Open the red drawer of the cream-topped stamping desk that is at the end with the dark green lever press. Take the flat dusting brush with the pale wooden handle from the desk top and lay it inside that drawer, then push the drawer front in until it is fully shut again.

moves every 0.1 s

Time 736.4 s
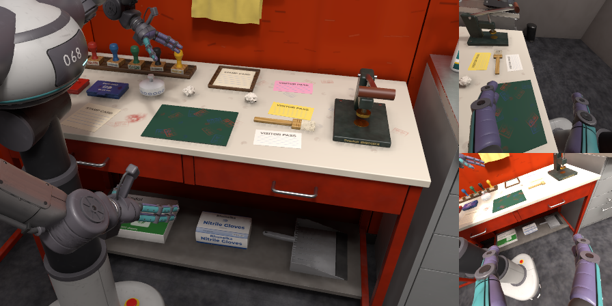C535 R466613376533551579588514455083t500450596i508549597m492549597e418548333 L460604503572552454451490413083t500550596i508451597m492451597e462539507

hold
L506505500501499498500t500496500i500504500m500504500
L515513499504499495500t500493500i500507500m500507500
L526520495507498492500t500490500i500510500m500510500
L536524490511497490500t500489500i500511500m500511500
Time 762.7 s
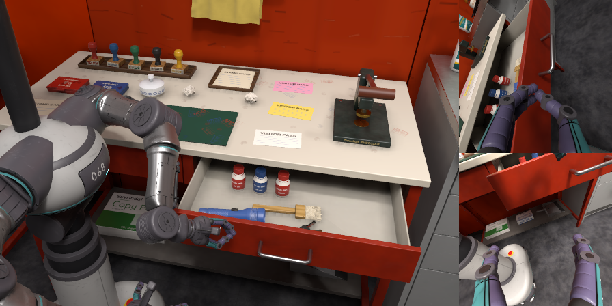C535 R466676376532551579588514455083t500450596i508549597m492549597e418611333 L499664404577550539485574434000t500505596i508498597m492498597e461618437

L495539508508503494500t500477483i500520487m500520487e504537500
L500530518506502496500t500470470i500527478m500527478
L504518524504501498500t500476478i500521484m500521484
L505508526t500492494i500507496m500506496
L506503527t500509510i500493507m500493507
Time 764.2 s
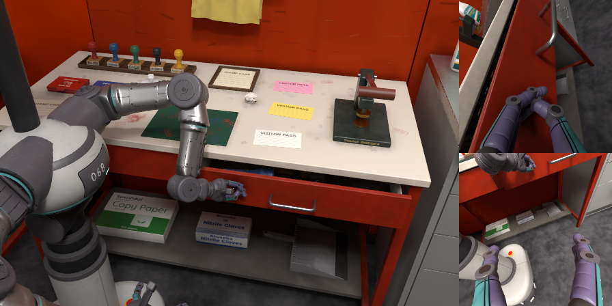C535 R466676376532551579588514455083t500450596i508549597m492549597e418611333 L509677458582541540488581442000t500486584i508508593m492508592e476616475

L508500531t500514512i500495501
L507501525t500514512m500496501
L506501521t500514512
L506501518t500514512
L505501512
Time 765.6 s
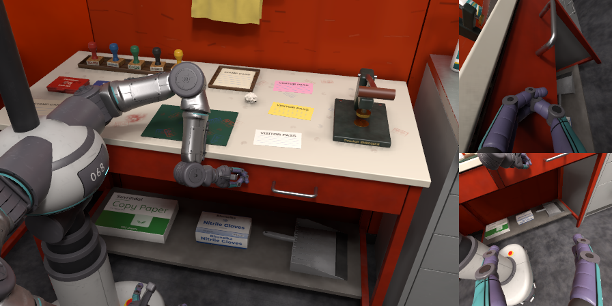C535 R466676375532551580588514455083t500450596i508549597m492549597e418611333 L510677469582540540488581443000t500486586i508507590m492507590e475614484

Li500495501m500495501
Li500495501
Li500495501
hold
Lt500515512
Li500497500m500497500
L503499504t500519514i500491502m500491502
L498495495t500532515i500477504m500477504
L493490481t500538514i500468504m500467504
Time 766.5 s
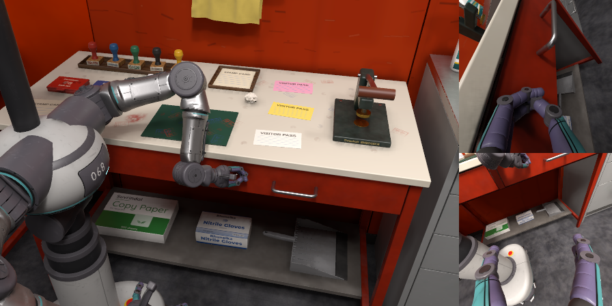C535 R467676376532551579588514455083t500450596i508549597m492549597e418611333 L510676468582541541489581443000t500492595i508501590m492502590e475613483

R500500500 L486485467499500500500t500536507i500470502m500470502
R499500499 L483483461t500537508
L483484462t500518499i500488500m500488500
L486487470t500506497i500496501m500496501
L490490478t500501497i500500502m500499502
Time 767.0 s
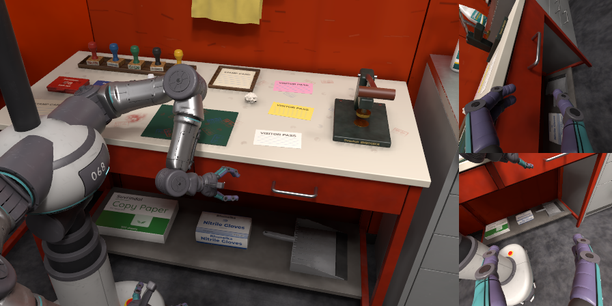C535 R466676376533551579588514455083t500450596i508549597m492549597e418611333 L502668450582541541489581442045t500529601i508472593m492472593e474610470

L494494489t500499497i500501502m500501502
Li500501502
L500500500t500499498m500502501
L500500500i500501501m500501501
Li500501501m500501501
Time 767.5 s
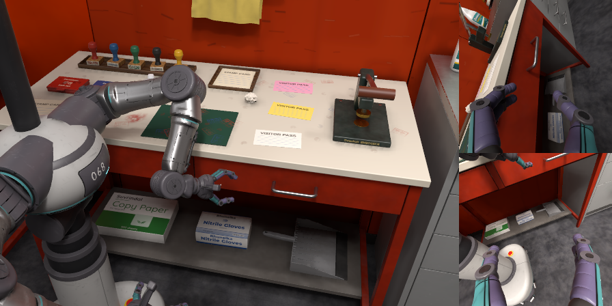C535 R467676376532551579588514455083t500450596i508549597m492549597e418611333 L501667447582541541489581442043t500527598i508473595m492474595e473610468

Li500501501
Lt500500499i500501501m500501501
Lt500499499i500501501m500501501
hold
hold
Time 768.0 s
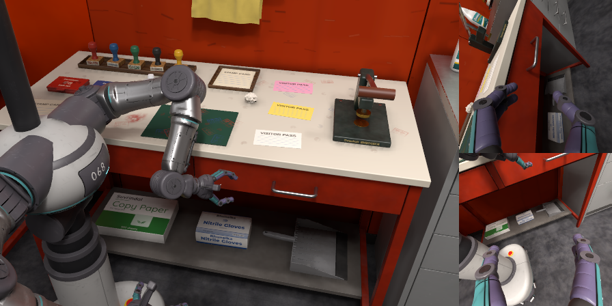C535 R467676376532551579588514455083t500450596i508549597m492549597e418611333 L501667447582541541489581442041t500527597i508474596m492474596e473610468

done
